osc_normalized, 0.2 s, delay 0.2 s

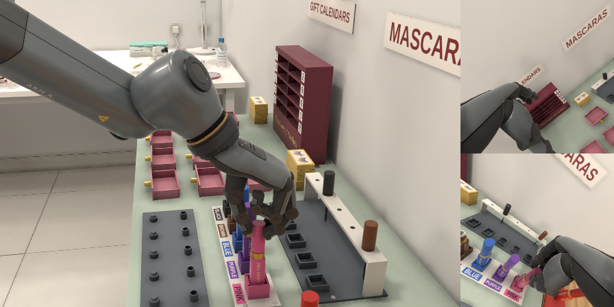R 545 -388 113, -2 1 -100, 100 -5 -2, 10, tips 17 33 123, 25 60 124, 6 60 124, -13 42 57. L 543 113 391, 0 0 -100, -100 0 0, 96, tips 17 13 122, 29 -106 123, 6 -107 125, -18 -107 121. Base. Camera 442 -925 448, 11 91 -39, 99 -12 0

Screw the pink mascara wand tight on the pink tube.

[0.005, -0.004, 0.000, -0.009, -0.004, -0.595, 1.00, 0.000, 0.000, 0.000, 0.000, 0.000, 0.000, 0.000, 0.000, 0.000, 0.000, 0.000, 0.000, 0.000, 0.000, 0.000, 0.000, 0.000, 0.000, -1.00, 0.000, 0.000, 0.000, 0.000, 0.000, 0.000, 0.000, 0.000, 0.000, 0.000, 0.000, 0.000, 0.000, 0.000, 0.000]
